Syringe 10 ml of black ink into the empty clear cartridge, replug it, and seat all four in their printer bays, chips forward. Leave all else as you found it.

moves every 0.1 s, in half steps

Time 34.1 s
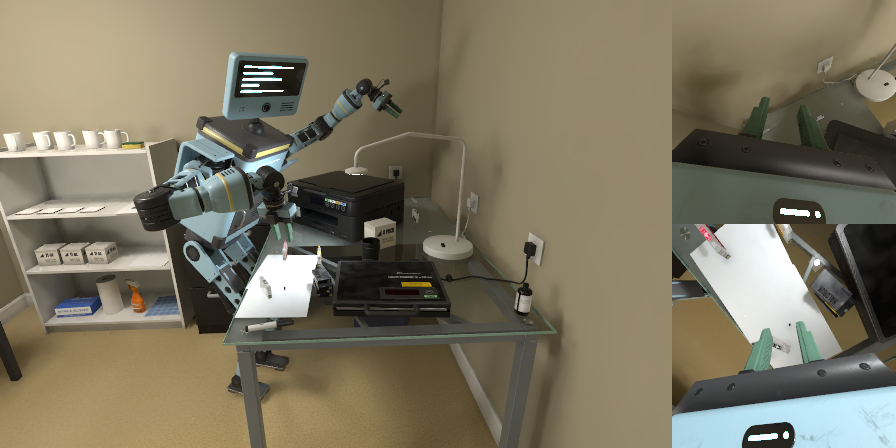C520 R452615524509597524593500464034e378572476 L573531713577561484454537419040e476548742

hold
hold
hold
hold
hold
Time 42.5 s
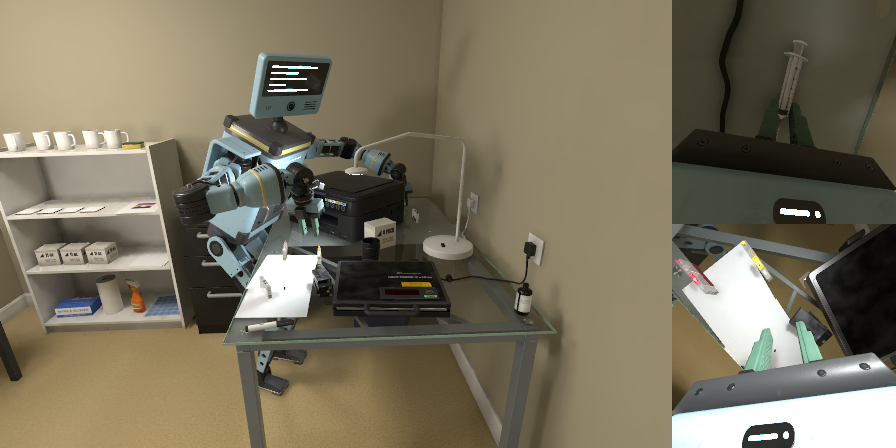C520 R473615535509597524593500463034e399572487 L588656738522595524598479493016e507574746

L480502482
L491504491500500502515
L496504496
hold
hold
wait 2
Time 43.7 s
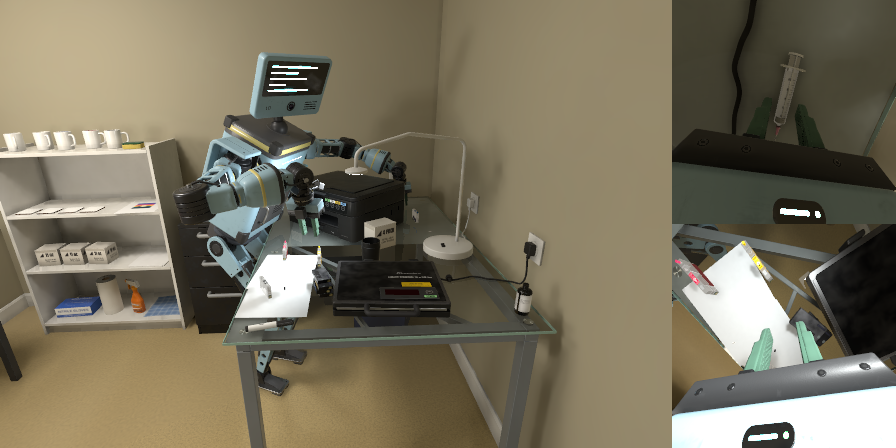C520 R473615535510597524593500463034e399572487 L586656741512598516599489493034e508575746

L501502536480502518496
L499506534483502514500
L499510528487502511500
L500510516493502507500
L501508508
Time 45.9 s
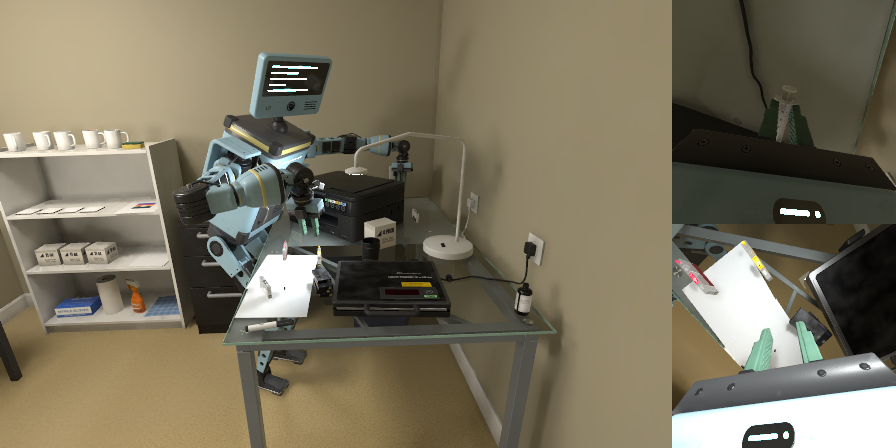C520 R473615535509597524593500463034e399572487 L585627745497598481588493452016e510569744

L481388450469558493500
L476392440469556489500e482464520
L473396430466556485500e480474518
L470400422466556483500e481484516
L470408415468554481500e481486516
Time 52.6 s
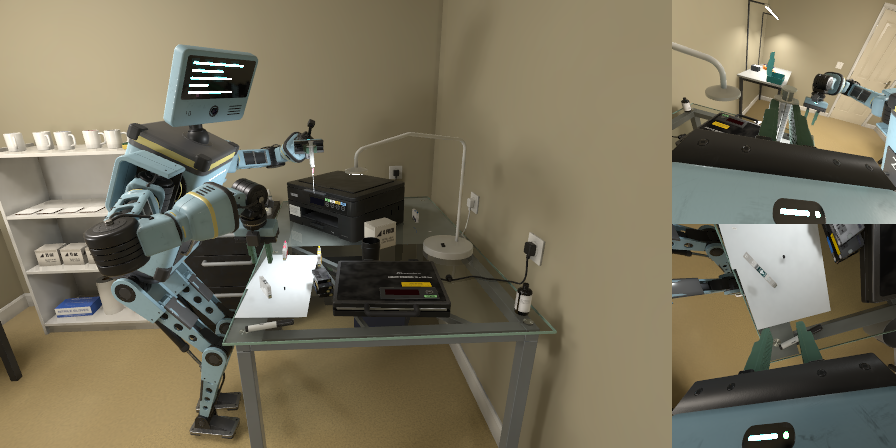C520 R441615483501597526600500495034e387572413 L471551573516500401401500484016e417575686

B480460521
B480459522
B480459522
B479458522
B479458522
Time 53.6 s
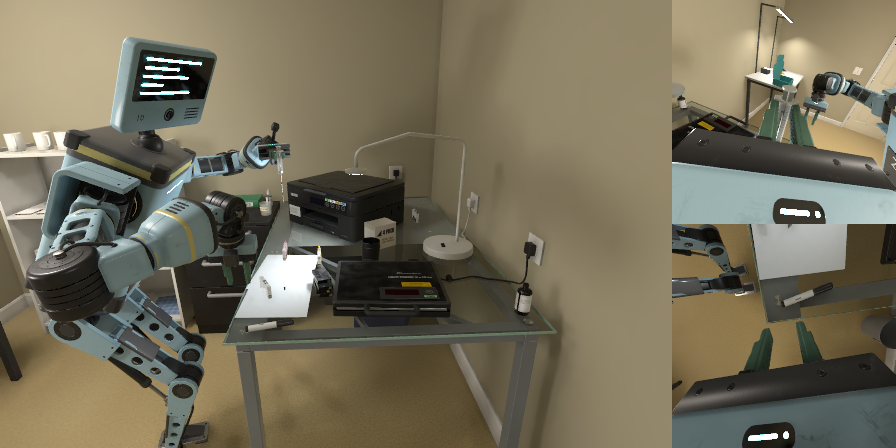C520 R432615453497597525599500512034e390572376 L447551548532500405405500468016e375575650

B479458522
B479458523
B479458523
B479458523
B479458522
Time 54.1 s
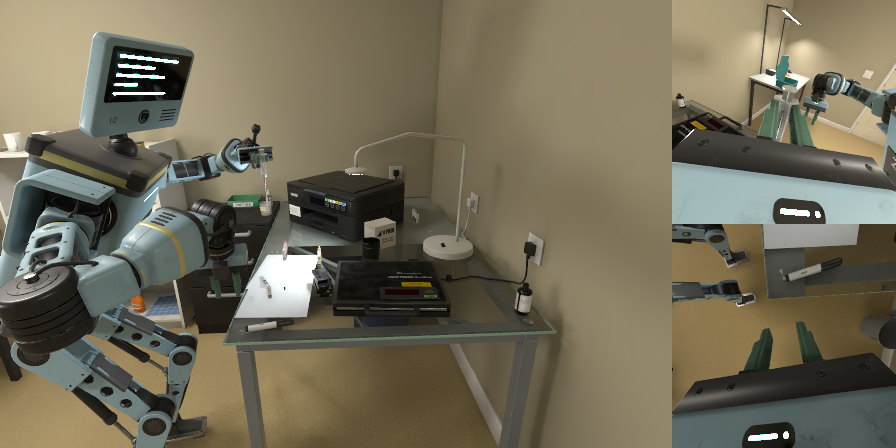C520 R430615438495597525598500520034e394572357 L436551533540500409409500460016e356575629

B480458522
B480458522
B480459522
B479460522
B480460522
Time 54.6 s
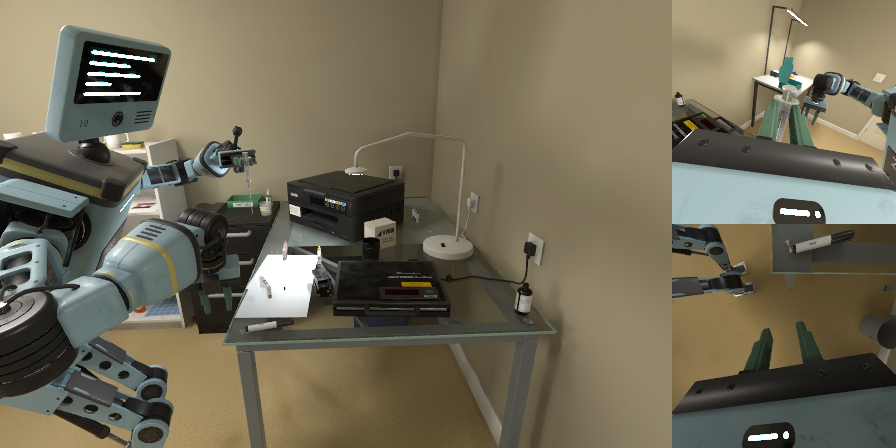C520 R428616422493597525596500528034e400572339 L427551518548500412412500452016e339575607

B480460521
B480460521
B481461521
B481462521
B481463520
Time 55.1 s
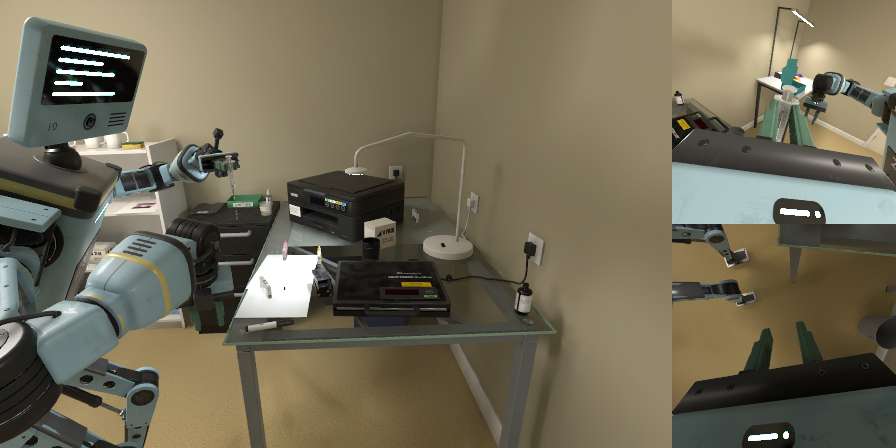C520 R428615408491597524593500536034e407572323 L419551503555500416416500445016e325575585

B481463519
B482464519
B483465519
B483466519
B483467518
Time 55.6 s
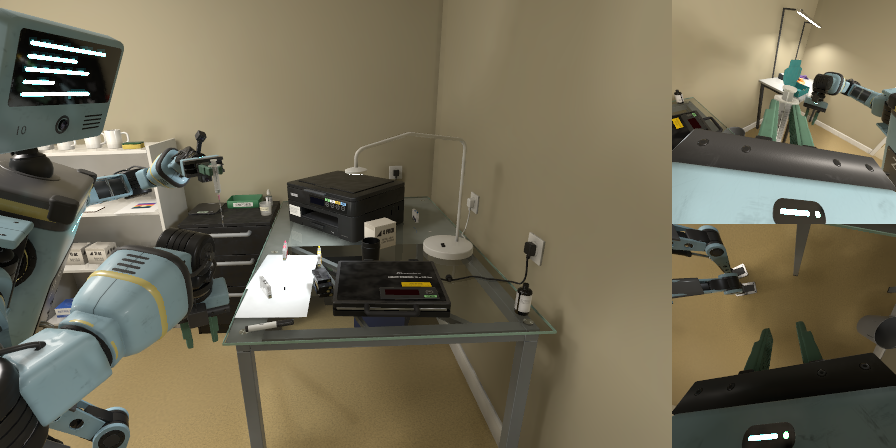C520 R429616395489597523591500542034e414572308 L414551489560500420420500440016e313575563

B484467517
B484468517
B485469517
B485471516
B486472515
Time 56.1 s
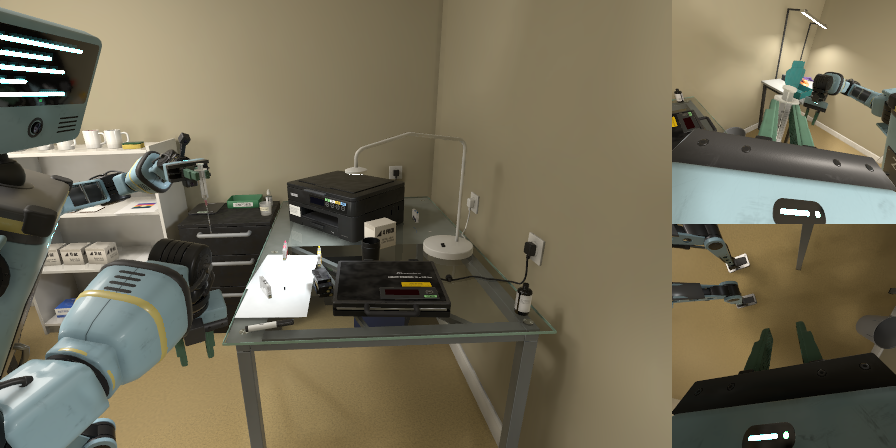C520 R431616383488597523588500548034e421572296 L409551476565500424424500435016e304575544

B486472515
B487473514
B487475513
B487476513
B488477513
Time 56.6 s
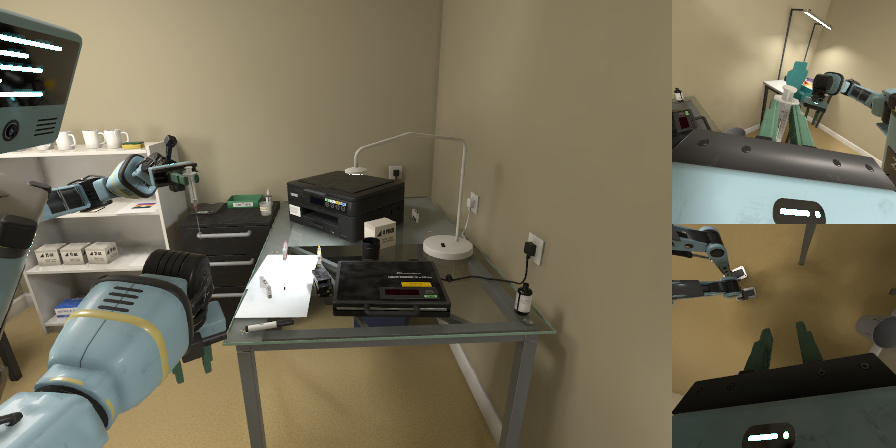C520 R433616374486597522585500553034e427572286 L406551465569500428428500431016e298575528

B489478512
B490479511
B490481510
B491482510
B491483509
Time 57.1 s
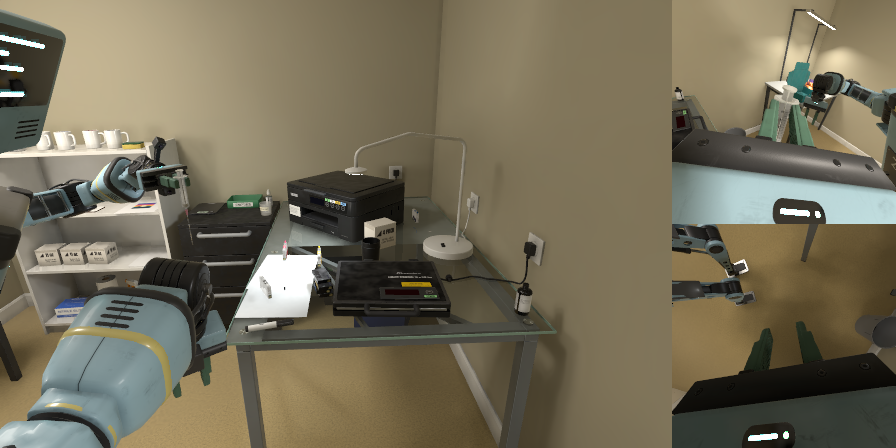C520 R435615366486597521583500556034e433572278 L405551457572500431431500428016e294575515

B492485508
B493486507
B494487507
B494489506
B495490505
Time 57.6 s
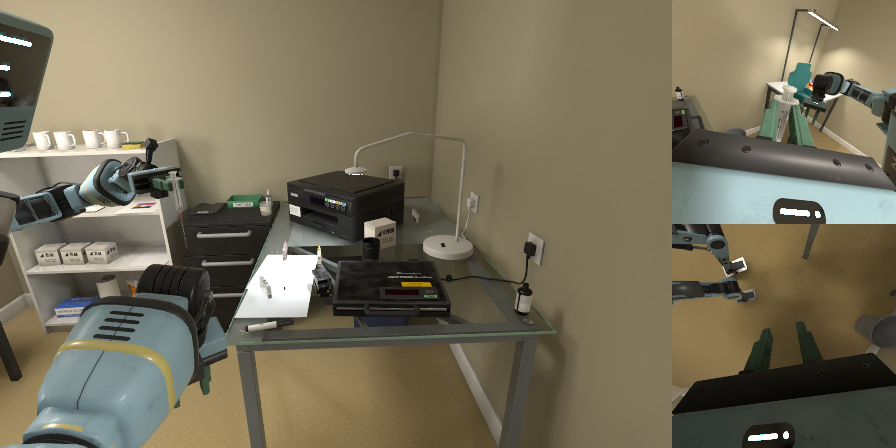C520 R436616361485597521581500558034e437572273 L404551451574500433433500426016e291575506

B496492505
B496493504
B497494503
B498495502
B498497502
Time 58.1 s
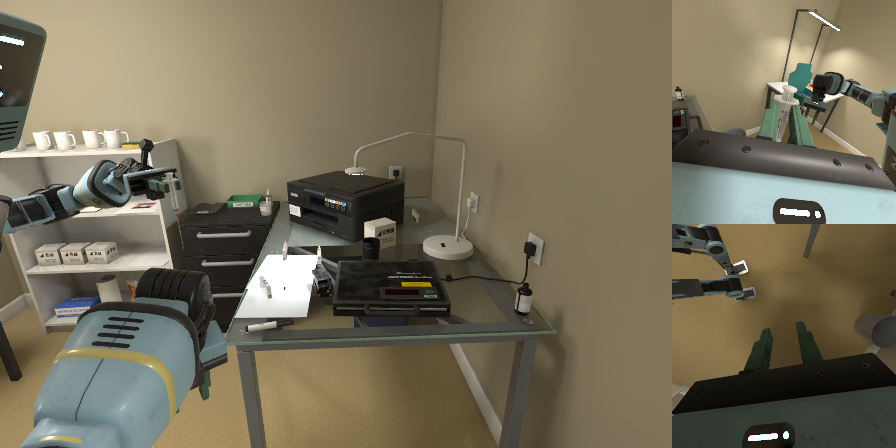C520 R437615359485597521580500559034e439572271 L403551448575500434434500425016e290575502

hold
B501499501
B507495501
B514489502
B521484502
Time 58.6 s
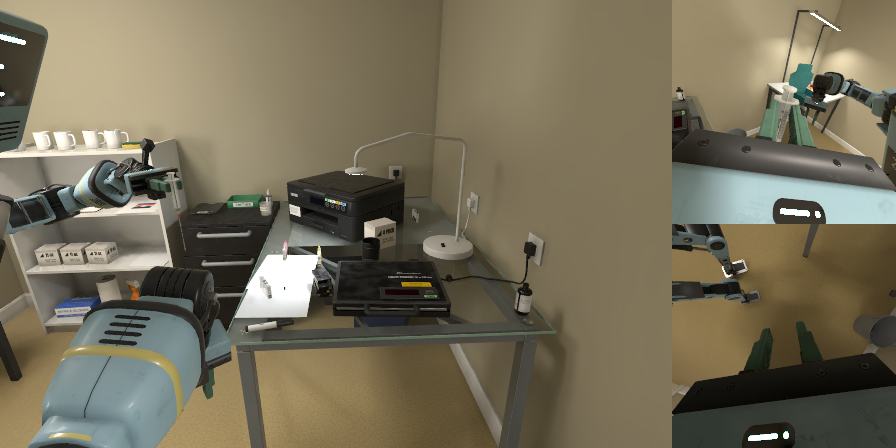C520 R440615359485597521580500560034e442572271 L405551448575500434434500425016e293575501

B527479503
B533474504
B538470505
B541468505
B545466506
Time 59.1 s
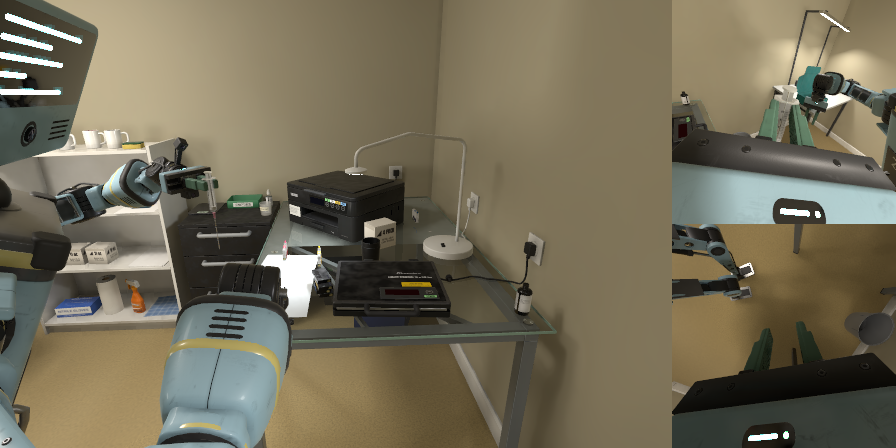C520 R463615361484597520579500561034e467572273 L427551450576500435435500424016e313575501

B547464506
B547463506
B546464506
B545465506
B543467506
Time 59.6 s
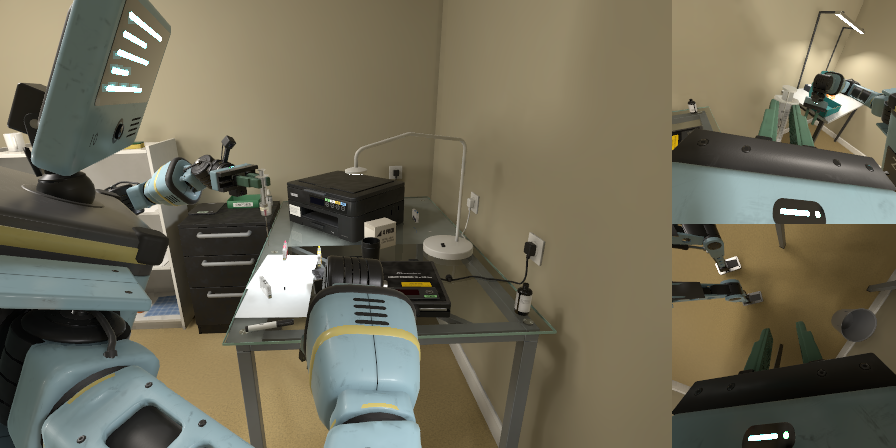C520 R495616365484597520578500563034e500572277 L457551453578500437437500422016e342575501

B539470505
B535474504
B530477503
B523482503
B516487503
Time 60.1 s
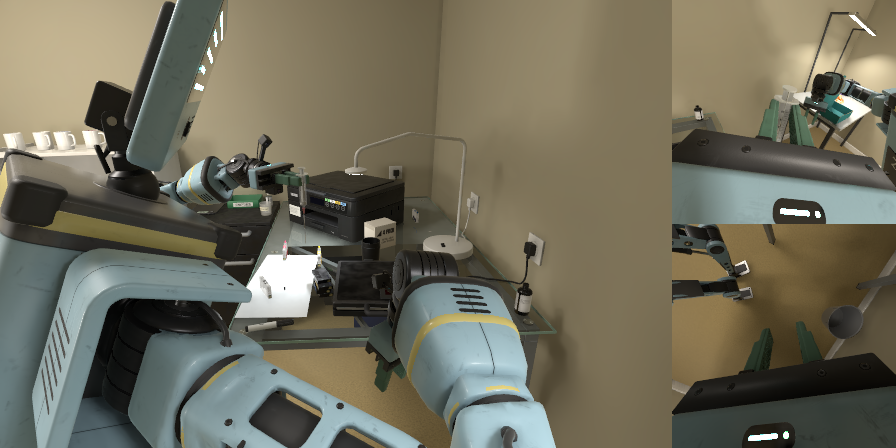C520 R517616369483597520577500564034e524572281 L479551456579501438438500421016e362575502

B509493502
hold
B501500500
B501499500
B502498500
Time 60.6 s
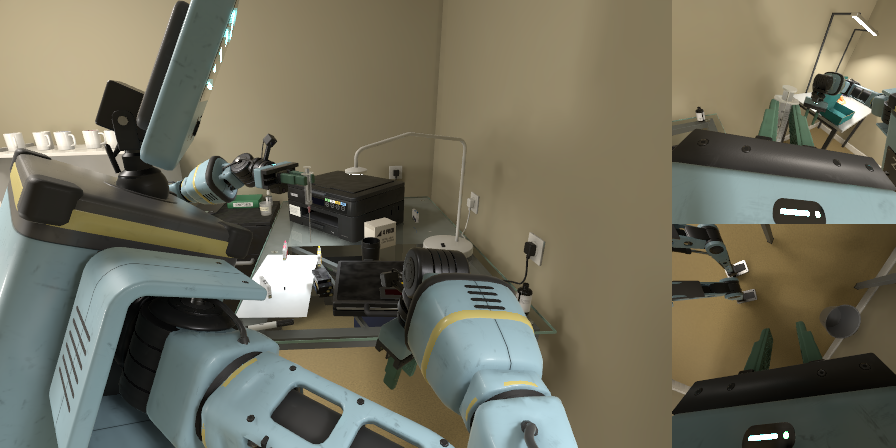C520 R520615369484597520577500564034e527572281 L480551456579500439439500421016e365575502

B503498500
B504497500
B504496500
B505496501
B506496501
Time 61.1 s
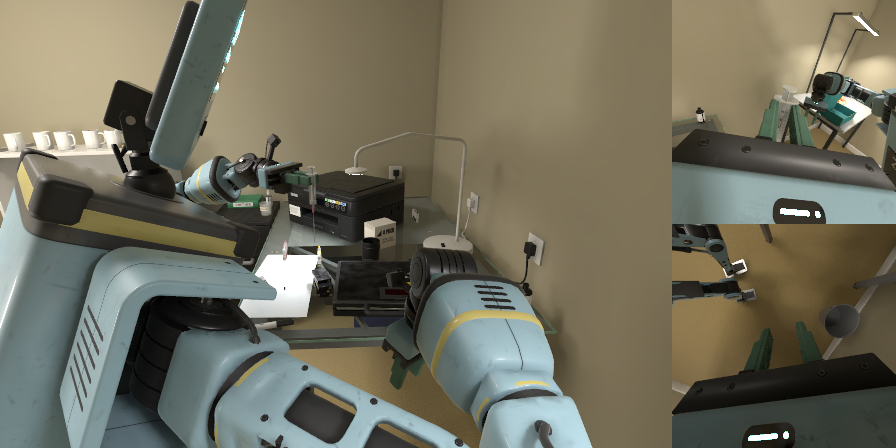C520 R523615369483597520577500564034e530572281 L483551456579500439439500421016e367575502

B506495501
B506495501
B507495501
B508494501
B508494501
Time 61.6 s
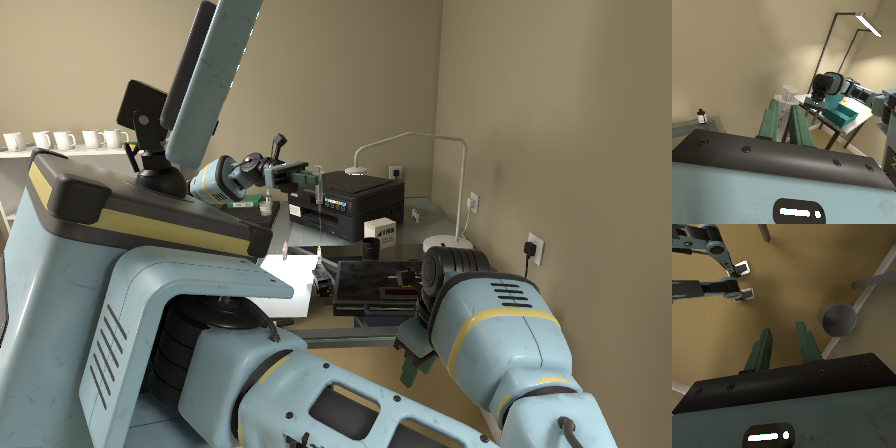C520 R527615370483597520576500565034e535572282 L487551457579500439439500421016e371575503

B508494501
B508494501
B508493501
B509493501
B509493501
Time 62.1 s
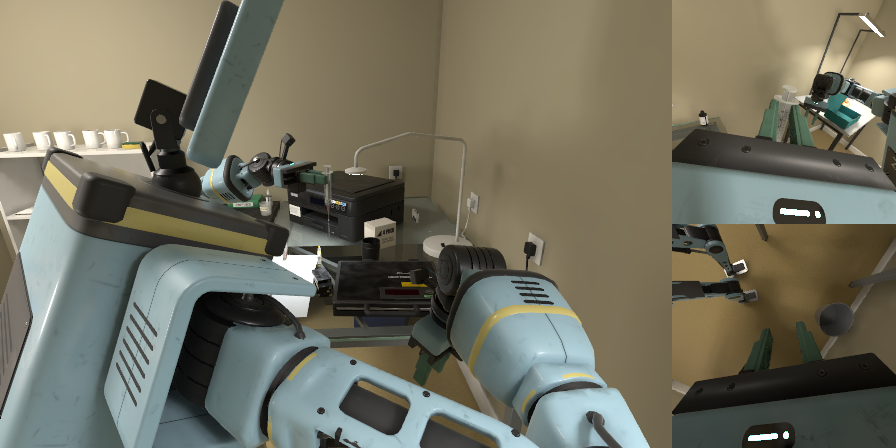C520 R533615371483597520576500565034e541572283 L493551457579500439439500421016e376575503

B509493501
B508494501
B508494501
B508494501
B508494501
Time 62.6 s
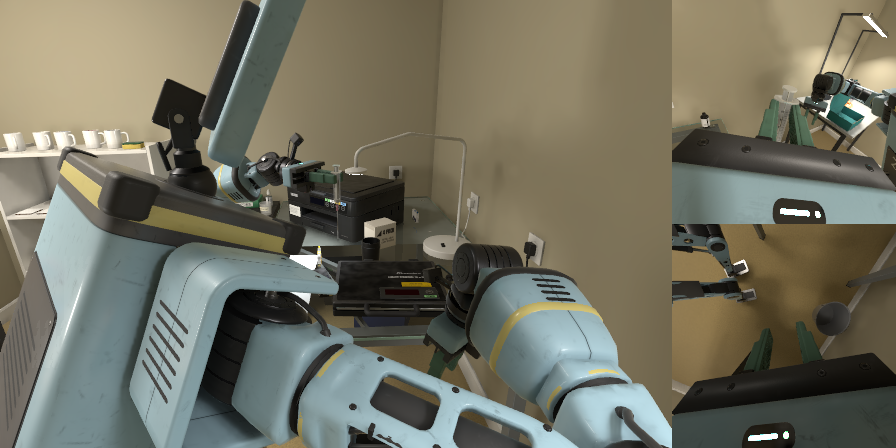C520 R538615372483597519576500565034e546572284 L498551458580500439439500420016e381575503

B508494501
B507494501
B506495501
B506495501
B506496501
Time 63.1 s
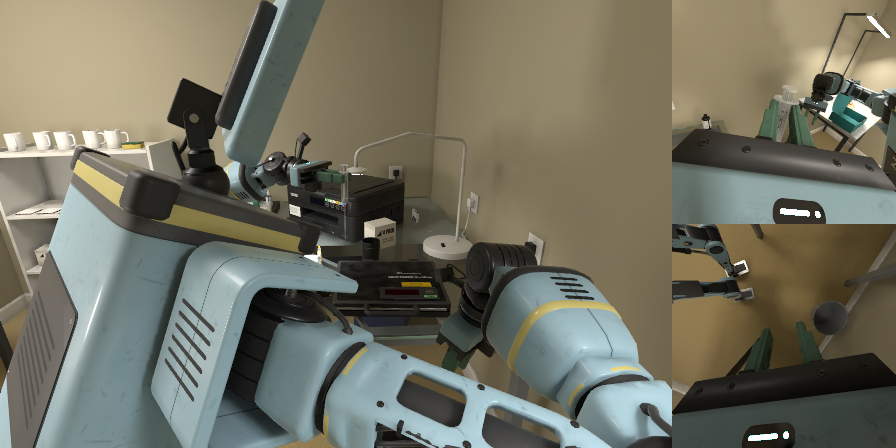C520 R543615373483597519576500565034e552572285 L502551459580500440440500420016e386575503

B505496500
B504497500
B503497500
B503498501
B502498501
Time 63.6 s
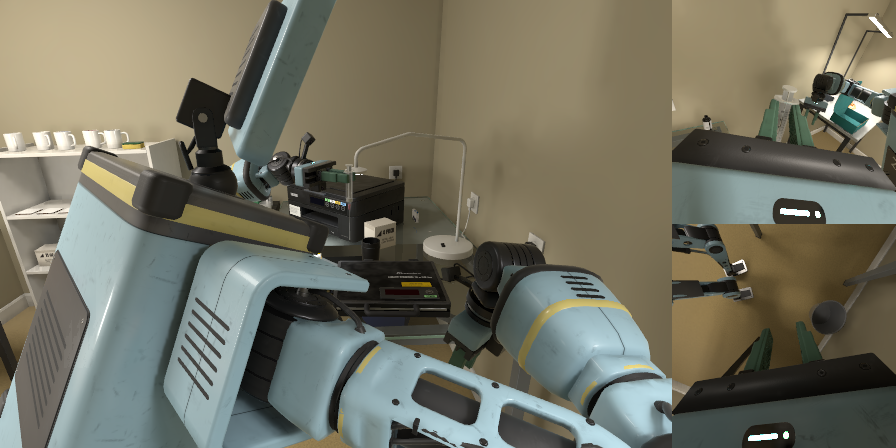C520 R546615373483597519575500566034e554572285 L505551459580500440440500420016e388575504

B502499500
hold
hold
hold
hold
hold
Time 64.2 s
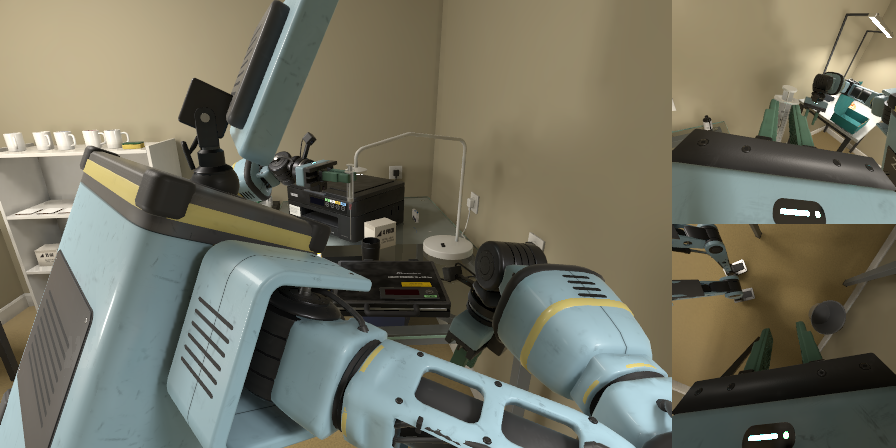C520 R546616373483597519576500566034e555572286 L506551459580500440440500420016e389575504

hold
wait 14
R497498512500508500500
R495498529500520498500
R489494555498536496500
R483494578498550498500
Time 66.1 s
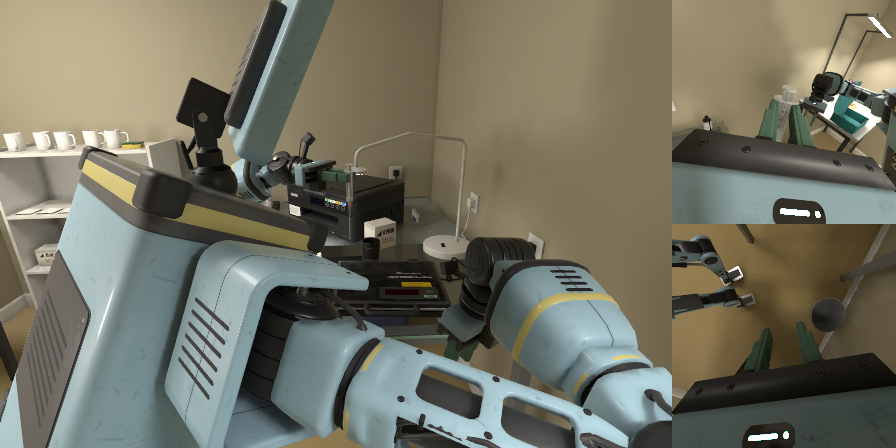C520 R545615377486597520581500558034e557574289 L505551460580500440440500420016e389575504

R506502497500502500500
hold
hold
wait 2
B499501499
B494505499
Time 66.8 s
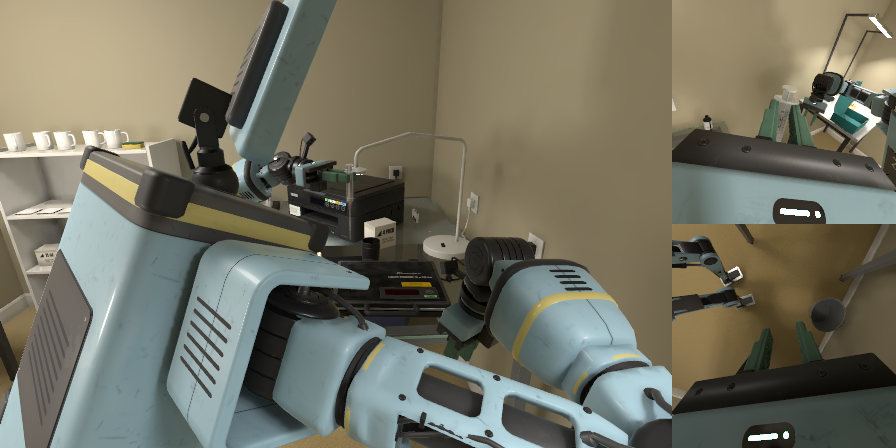C520 R545615377486597521582499557034e556574289 L505551460580500440440500420016e388575504

B486513500
B477522500
R504498498
hold
hold
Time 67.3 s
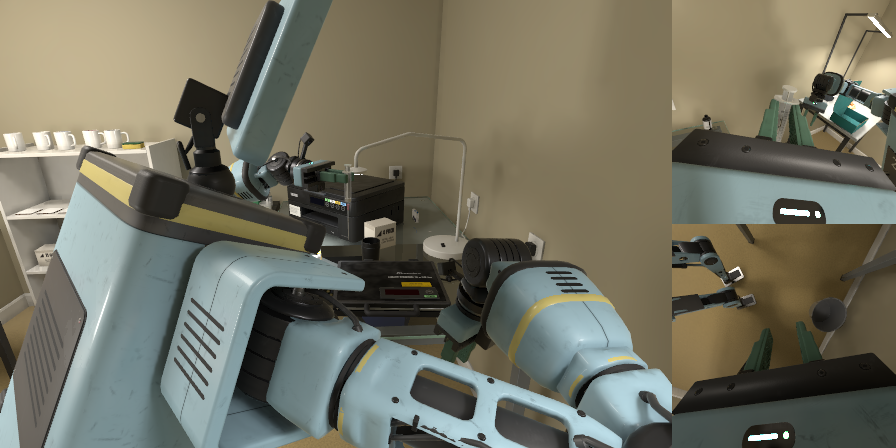C520 R544615377486597520582500557034e555574289 L504551460580500440440500420016e387575504

hold
hold
hold
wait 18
R498500500e502466496
Re501434492
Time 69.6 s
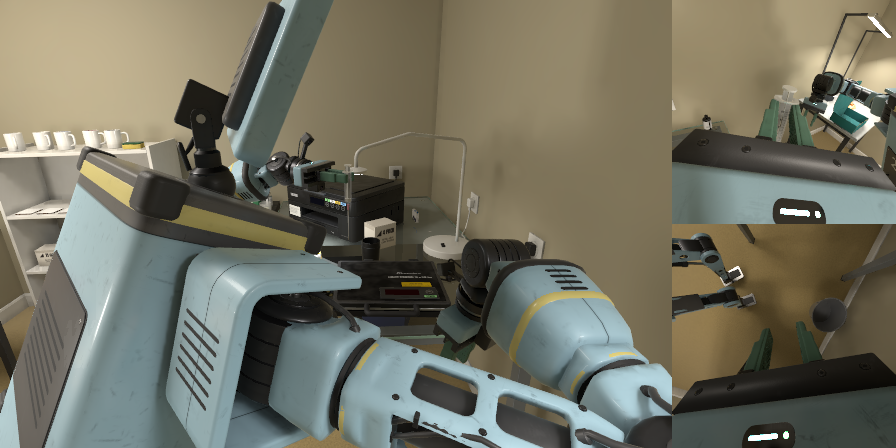C520 R544616377486597520582500558034e555572289 L504551459580500440440500420016e387575504

hold
R502498500
hold
hold
hold
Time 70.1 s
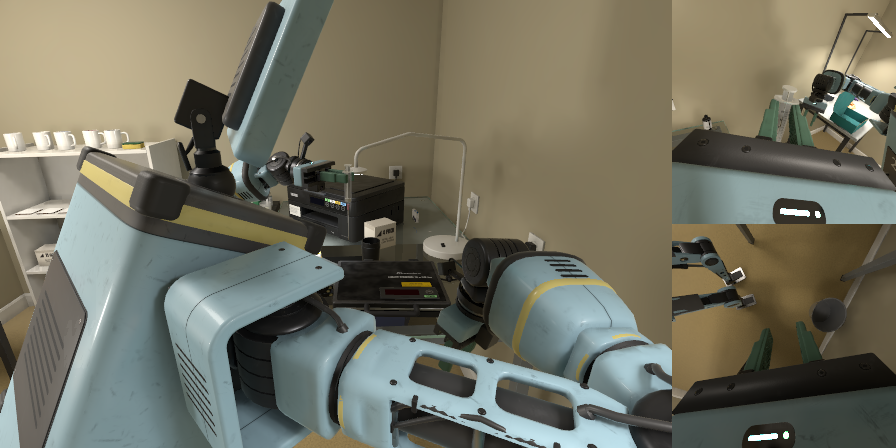C520 R544615377486597520582500557034e555566288 L504551459580500440440500420016e387575504

B504497501
B510492501
B517485502
B523479503
B529474504
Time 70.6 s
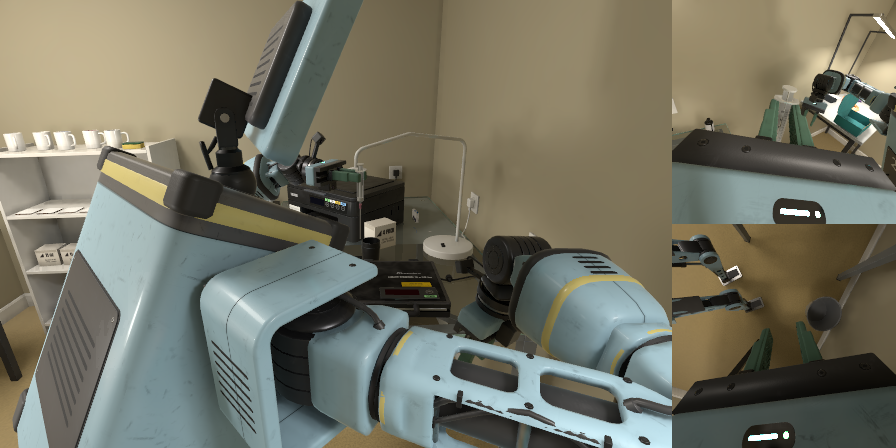C520 R555615378486597520581499558034e564566289 L514551460580500440440500420016e395575504

B534471505
B538468505
B541466506
B542464506
B541464506
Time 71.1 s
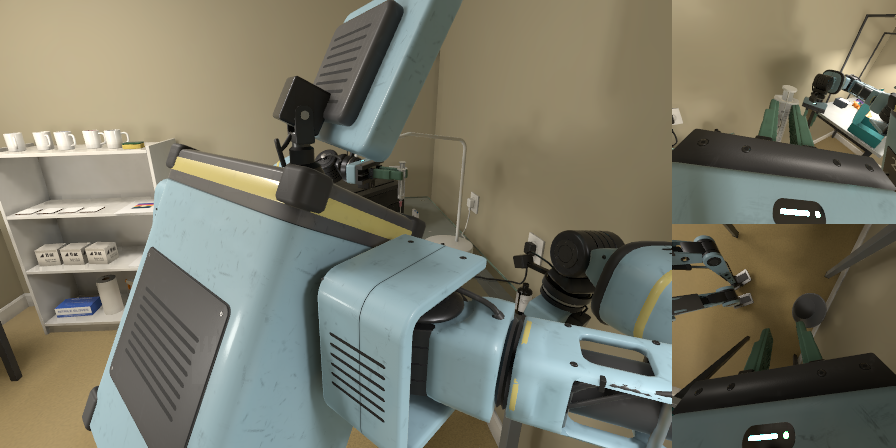C520 R579615382486597520580499560034e592566293 L537551463581500442442500419016e419575504

B540466505
B538468505
B534471505
B528476504
B523480503
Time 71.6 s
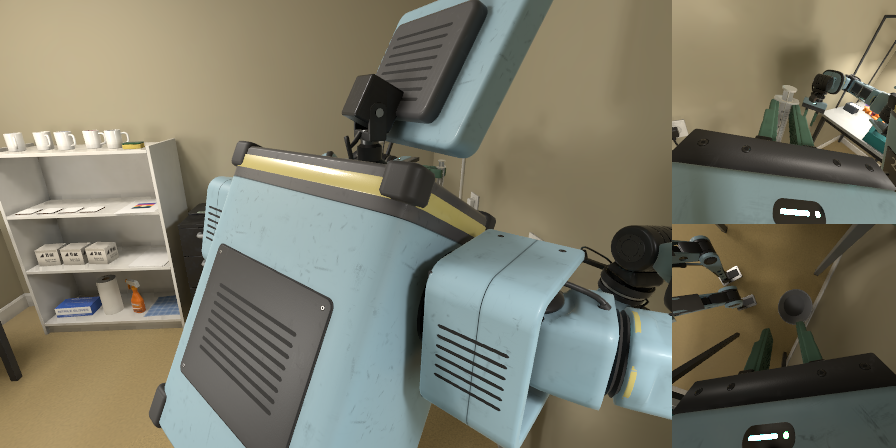C520 R606615386485597520579500561034e619566297 L563551466582501443443500418016e442575505

B517486502
B510491502
hold
hold
R497492510500510498500 L512504501 B500500500
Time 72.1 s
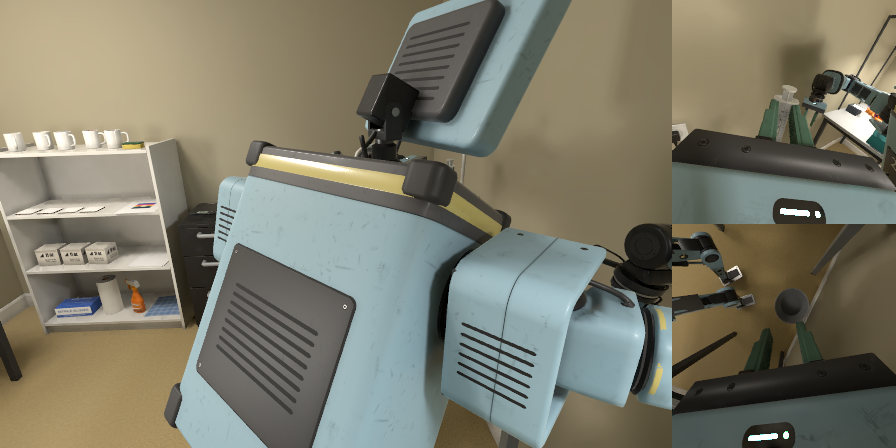C520 R610615386486597520579499561034e626566298 L566551467583500444444500417016e447575505

R503486530500520498500 L537514508
R510476557500538498500 L574530515
R510470577500554498500 L596544519
R507468594502564498500 L606554520
R508472602504568498500e524482600 L611560523
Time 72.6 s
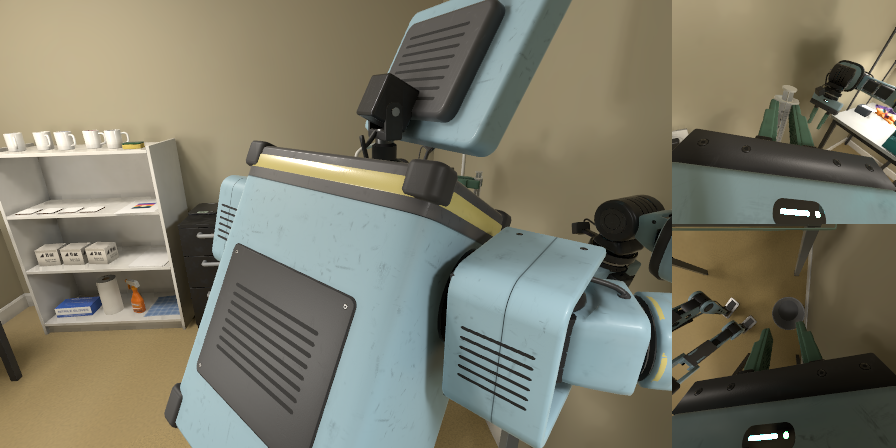C520 R613608405497597524598497521034e632563314 L589561471582500443443500418016e466581505

R508478602506570499500e516480601 L611564523
R508482604508570499500e508480606 L609568522
R508486606510566499500e502486604 L604572520
R509488610512564499500e494488607 L602576520
R509496614510554501500e487494610 L596578519
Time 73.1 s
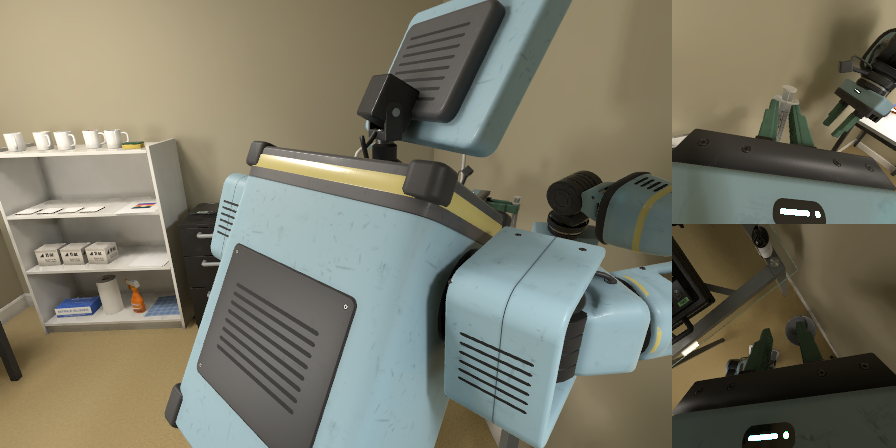C520 R615604434514595528592497461034e634559343 L617579476582500443443500418016e494592496

R507502618510542501500e480498606 L586578516
R507514614506526501500e474504603 L561564512
R506520604504512500500 L535540509
R503522574 L515518507
R500516546
